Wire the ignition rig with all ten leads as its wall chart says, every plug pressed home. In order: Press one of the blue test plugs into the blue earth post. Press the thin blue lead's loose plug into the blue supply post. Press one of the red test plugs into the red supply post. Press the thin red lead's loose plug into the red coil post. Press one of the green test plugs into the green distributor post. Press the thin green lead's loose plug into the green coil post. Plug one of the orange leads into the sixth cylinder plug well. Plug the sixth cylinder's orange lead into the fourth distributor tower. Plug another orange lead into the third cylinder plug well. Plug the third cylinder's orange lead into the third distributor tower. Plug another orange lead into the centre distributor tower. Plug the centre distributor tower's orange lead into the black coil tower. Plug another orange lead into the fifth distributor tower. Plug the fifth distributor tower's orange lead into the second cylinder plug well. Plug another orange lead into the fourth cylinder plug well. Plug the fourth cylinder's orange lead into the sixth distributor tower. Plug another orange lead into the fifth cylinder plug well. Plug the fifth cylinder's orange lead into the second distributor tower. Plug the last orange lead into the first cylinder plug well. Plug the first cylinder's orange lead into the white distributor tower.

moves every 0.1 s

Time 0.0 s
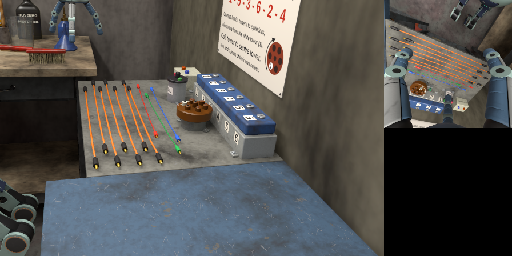C525 R417565539500600500481500598142t500418647i571541647m429541647e330490540

hold
B503498502
B511492506
B522484512
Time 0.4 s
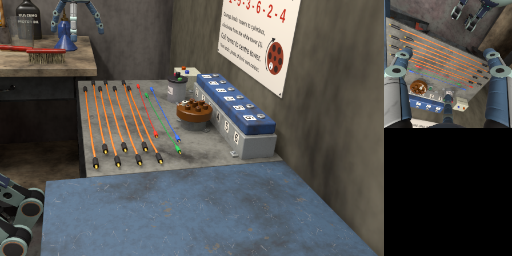C525 R419565539500600500480500598142t500418647i571541647m429541647e332490539

B531477517
B538472521
B541470522
B541470523
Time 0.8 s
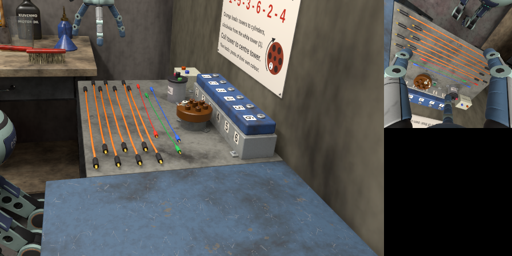C525 R439565535500600500474500597142t500418647i571541647m429541647e350490531

B537474520
B530478517
B521484512
B511492506
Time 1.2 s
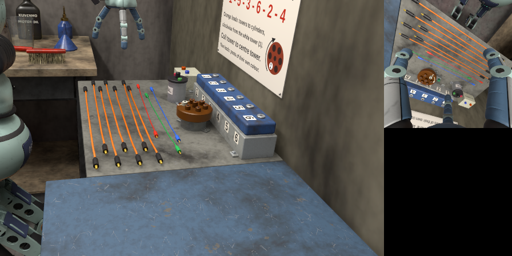C525 R453565533499600500470500595142t500418647i571541647m429541647e365490524

hold
hold
hold
hold
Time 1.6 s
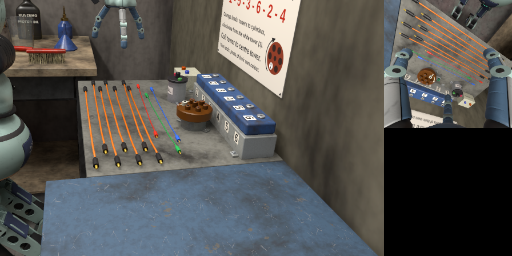C525 R452565534500600500470500595142t500418647i571541647m429541647e366490524

hold
hold
hold
R500499500
R500495500e500495500
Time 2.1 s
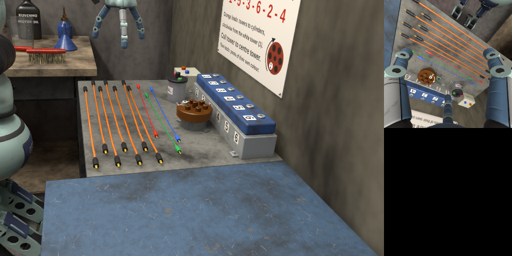C525 R452565534500600500470500595142t500418647i571541647m429541647e366490524

R500487500e500487500
R501479500e500480500
R502474500e500477500
R501473501500500499500e499477500
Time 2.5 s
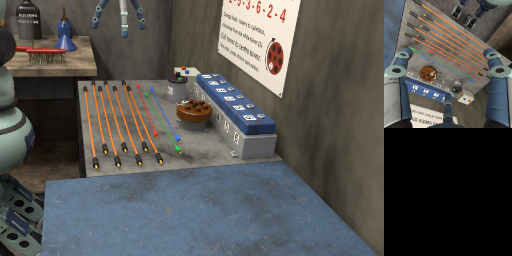C525 R453556534500600500469500595142t500418647i571541647m429541647e366482524

R501477501e499477500
R500479500e501477500
R501481500e501477500
R501482500e501478500
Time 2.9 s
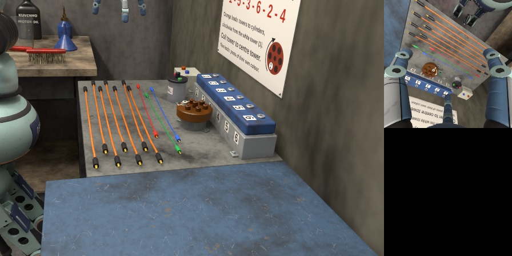C525 R453547534501600500470500595142t500418647i571541647m429541647e366472524

R499486500e501478500
R498494500500500501500e502482500
hold
R499502499
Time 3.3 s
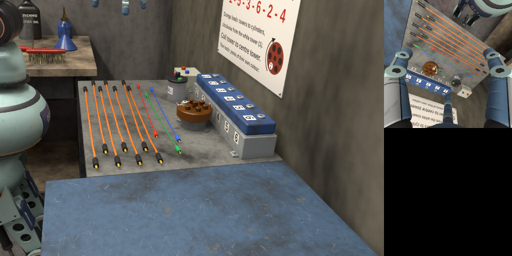C525 R453542534500600500470500595142t500418647i571541647m429541647e366465524

hold
hold
R501498500500500500500
R504498504500501501500t500511500i491495500m509495500
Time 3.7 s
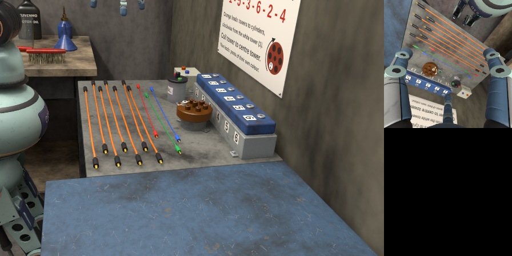C525 R452542533500600500469500595142t500418647i571541647m429541647e366465524

R503496508501503501500t500512500i490494500m510494500
R502495514501506502500t500511500i491495500m509495500
R502496519502509504500t500507499i491495499m509495499
R504500523503512505500t500506500i491495500m509495500
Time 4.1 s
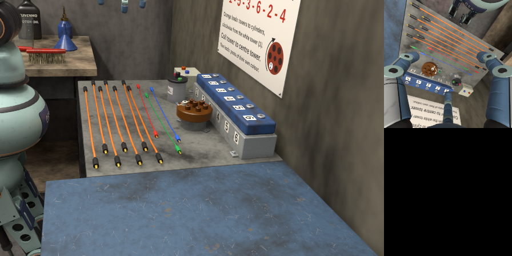C525 R453541539496600502478498597121t500432647i559534647m441534647e370465524

R506505525504515506500t500505500i491495500m509495500
R505509524504517506500t500506500i490494500m510494500
R504512522504518506500t500507500i490494500m510494500
R504515520504518507500t500508500i490494500m510494500
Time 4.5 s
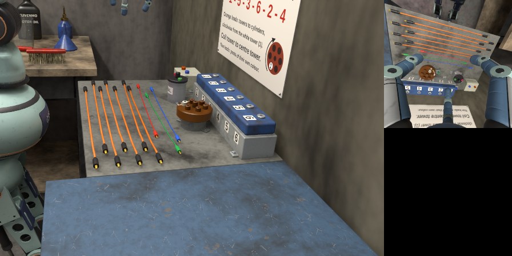C525 R455545550489599509503492600097t500439647i547527647m453527647e378466526

R504517519504517507500t500508500i490494500m510494500
R504518518504517507500t500508500i490494500m510494500
R504518518504518507500t500508500i490494500m511494500
R503517518503518507500t500508500i489494500m511494500
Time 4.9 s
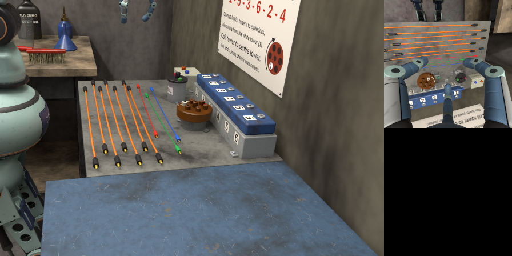C525 R457551557482597517527488596076t500448647i537521647m463521647e386468528

R503517517502517507500t500511500i489494500m511494500
R504517517502517507500t500512500i489494500m511494500
R504517518502518507500t500512500i489494500m511494500
R503517518502518507500t500512500i490494500m510494500
